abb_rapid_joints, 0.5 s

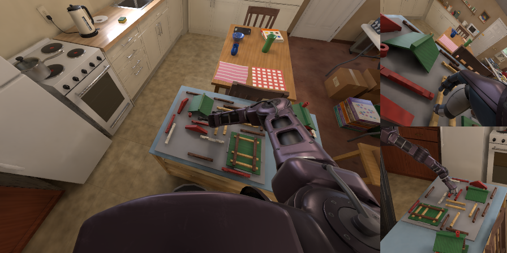R joints 68 26 -124 74 32 -55 122, 532 -173 898, -1 1 -100, 86 -51 -2, 26, tips 12 20 105, 20 59 106, 5 59 105, -8 33 55, -18 32 50. Torso joints 882. Base. Head -2 60. Camera 118 -5 1587, 50 -2 -86, -4 -100 0
MoveAbsJ [67.9,25.7,-123.9,74.1,31.5,-54.7,121.8], vmax, fine, tool0;
g_MoveTo 26.4;
Set_thumb [12.2,19.6,104.6];
Set_index [20.4,58.6,105.7];
Set_middle [5.1,58.6,105.4];
Set_ring [-8.0,33.3,55.0];
Set_little [-18.2,32.4,50.0];
Set_torso [882.4];
Set_base [0.0,0.0,0.0];
Set_head [-2.5,59.7];

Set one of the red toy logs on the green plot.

MoveAbsJ [64.5,17.3,-122.2,59.8,31.1,-44.7,110.9], vmax, fine, tool0;
Set_thumb [12.1,19.7,104.6];
Set_middle [5.1,58.5,105.4];
Set_ring [-8.0,33.3,55.1];
Set_little [-18.1,32.4,50.1];
